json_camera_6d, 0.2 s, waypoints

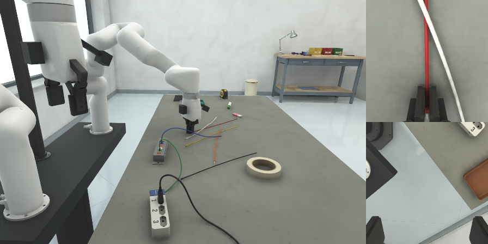R -232 -37 487, -1 94 34, 76 23 -61, 89. L 35 29 1163, -1 94 34, 57 28 -77, 5. Camera 446, 1 -94 -34
{"right": {"position": [-0.232, -0.037, 0.487], "rotation": [0.654, -0.252, 0.713, 0.756, 0.227, -0.614], "gripper": 0.089}, "left": {"position": [0.035, 0.029, 1.163], "rotation": [0.820, -0.190, 0.539, 0.572, 0.283, -0.770], "gripper": 0.005}}

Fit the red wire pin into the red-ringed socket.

{"right": {"position": [-0.232, -0.037, 0.486], "rotation": [0.653, -0.249, 0.715, 0.757, 0.224, -0.614], "gripper": 0.089}, "left": {"position": [0.034, 0.029, 1.164], "rotation": [0.821, -0.190, 0.539, 0.571, 0.286, -0.769], "gripper": 0.000}}
